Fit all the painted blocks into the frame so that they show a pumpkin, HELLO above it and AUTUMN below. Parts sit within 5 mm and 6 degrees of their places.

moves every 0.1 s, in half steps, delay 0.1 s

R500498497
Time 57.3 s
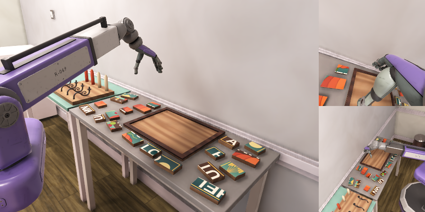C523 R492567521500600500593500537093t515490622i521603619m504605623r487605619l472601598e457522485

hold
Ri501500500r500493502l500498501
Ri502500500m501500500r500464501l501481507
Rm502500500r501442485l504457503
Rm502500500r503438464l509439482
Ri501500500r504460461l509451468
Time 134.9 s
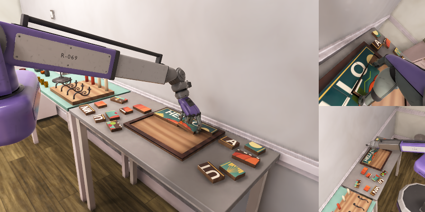C523 R542619483491599510569513429090t515494622i523599620m507599623r492528564l483531556e507558479

R501498499r499500500
Rt500499500m500501500r500500499
Rt500499500i500501500m500501500r500500499
R499498499t500498500i500502499m500503500
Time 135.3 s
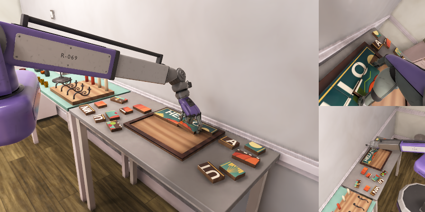C523 R542620483492599510569513429093t515493622i523601620m507600623r492528565l483531557e507558479

R493498504t500498500i500503499
R488498508m500503500r500500502l500500502
R490498507i500501500r500501505l499501504
hold
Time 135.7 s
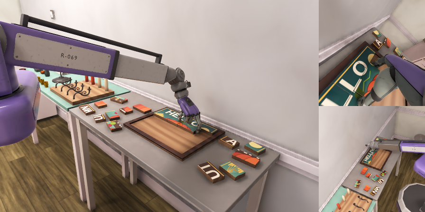C523 R541620485492599510569513428093t514491622i523604619m507604623r492529567l483531558e506558480

R503496494l500500502
R507494490r500500502l501499503
R507494490l501499503
Rr499501504l500500505
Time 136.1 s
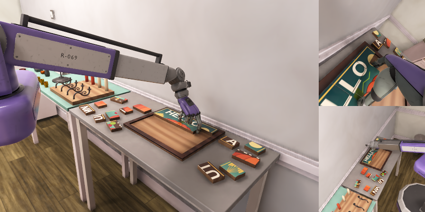C523 R542619484491599510569513429093t514491622i523604619m507604623r492529571l483531562e507558479

Rr499502505l500500502
Rl500500502
Rr500501503l500501502
R500490497r500500503l500501506
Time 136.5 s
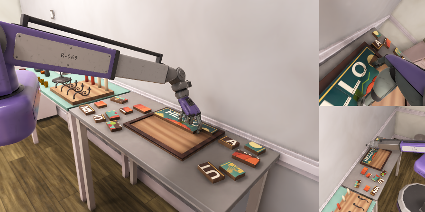C523 R542619484492599510569513429093t514491622i523604619m507604623r491531575l483531565e507558479

R500476497r500500502
R506462494500496500500
R517456486500490500500
R540460473499474499500t501504500i500497501m500496500
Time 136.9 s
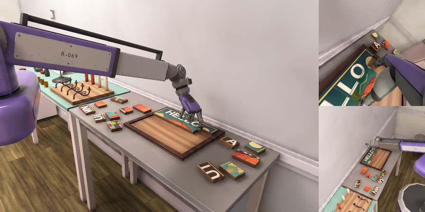C523 R543613483491599510571513430093t514491622i523604619m507604623r491531578l482532569e507553478

R567466458499456496500t501507500i500494502m500493500
R592472443497440494500t500510500i500491503m500490500
R612482429496428493500t500511500i500490503m500489500
R622490422497420491500t500511500i500489502m500489500
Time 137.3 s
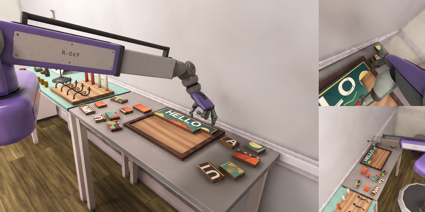C523 R559608473491599505591510460079t515500622i523595622m507594623r491531578l482532570e517549464

R625496419499416490500t500511500i500489501m500490500
R626500418499416490500t500504500i500498500m500498500r500500499
R628508417500416489500t500497500i500499500m500499500r500500499
R621518421502420490500t500498500i500498500m500498500r500500499
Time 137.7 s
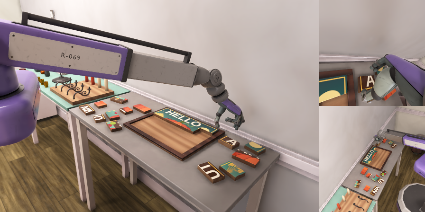C523 R584609458494600499599506514065t515508622i523588623m507587623r491531578l482532570e537551440

R609526429504428490500t500501500
R588528444503444492500t500504500
R560524459503462494500t500502500i500498500
R533516477502478496500t500506500i500497501m500496500r500500498l500501500
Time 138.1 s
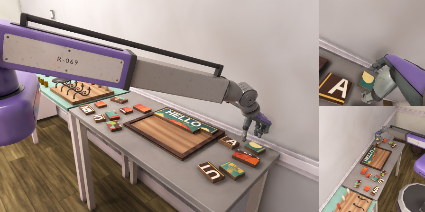C523 R601614447499600500586501551060t515509622i523584623m506585623r491531578l482532570e556557423

Rt500502500i501500500m500499500r500500499l500501501
Rr499500500
Rm500502500r500500501
R499498499i500501500
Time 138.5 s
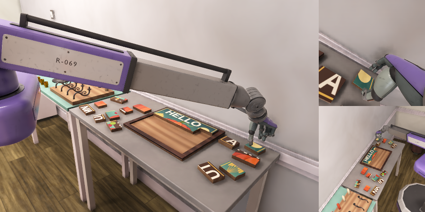C523 R603615446500600500584500555058t515511622i524584623m506584623r491532579l482533570e559558421

R499500499r500500499l500500501
R499510499r500500499
R500522500
R501532499
R500532500t500502500m500498500
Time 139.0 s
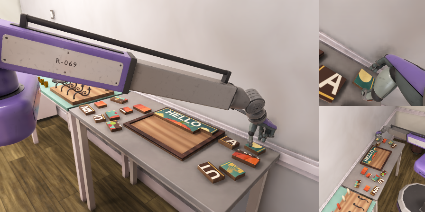C523 R604618446500600500584500555058t515511622i524584623m507584623r491532579l482532570e559561421

R499524499t500505500i500496500m500495500
R499514499
R499508499m500495500
Ri500497500m500495500
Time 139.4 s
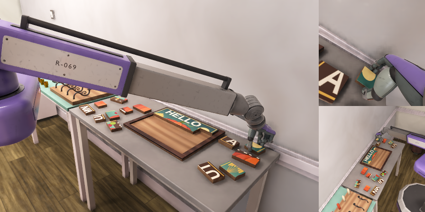C523 R604623446500600500584500555050t515515622i524581623m506580623r491532579l482532570e559565421

Ri500496500m500498500
Rt500497500m500501500
Ri500496500m500501500
Rt500504500i499500500m500497500
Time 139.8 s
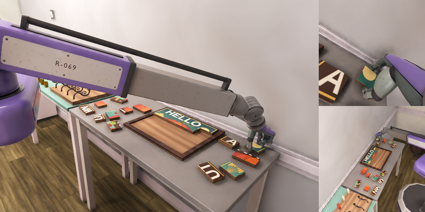C523 R604623446500600500584500555050t515513622i524578623m506579623r491532579l482532570e559565421

Rt500510499i499498500m500494499r500499496l501499498
Rt501514498i499496500m500492499l502499496
Rt500512498i500494500r500499496
Rt500512498i500492499m500492498r500499496l502499496
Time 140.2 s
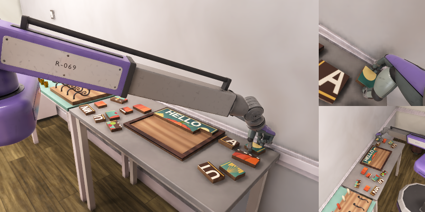C523 R604623446500600500584500555047t515516622i523578623m507577623r491531575l483531567e559565421

Rr500499496l501499496
R499488499m499492498r500499496l501499496
R499474499r500499496l501499496
R493456501t501513498i499494500r500499496l501500496
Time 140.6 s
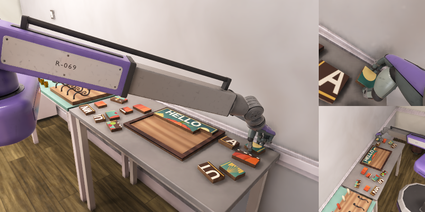C523 R604621446500600500584500555046t515515622i524576623m506576623r492530571l484530562e559563421

R486444505500498500500
R467442515500496500500r500499496
R446448524501494501500r500499496l500501498
R424460534500492500500
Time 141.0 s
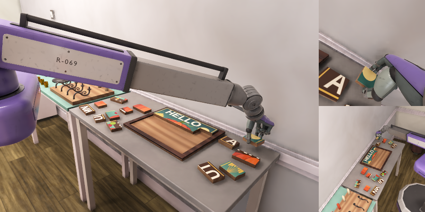C523 R598611448500600500582500557046t515515622i523576623m506576623r492528568l484530558e554555423

R409472540500490500500i500494499r500500496
R399486544500488500500
R397494546501488501500
R399500544501488501500
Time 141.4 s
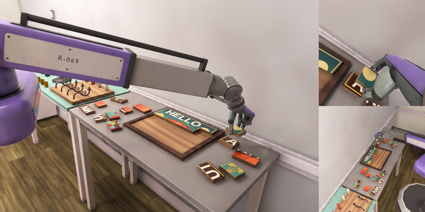C523 R580608457501600500578500562046t515515622i524576623m506576623r492528565l483531557e537551428

R400508546500490500500
R404516544500490500500
R411524540501490501500
R429526529501492501500
